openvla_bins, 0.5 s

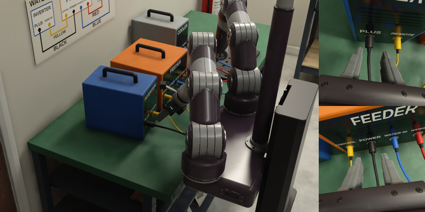R 129 -128 1985, -58 47 67, 46 -48 74, 38. L 9 37 1776, -55 50 67, 45 -49 74, 38. Base. Camera 2019, 2 -83 -55

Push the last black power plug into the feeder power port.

137 116 115 128 128 128 104 145 106 109 125 183 159 104 128 128 128
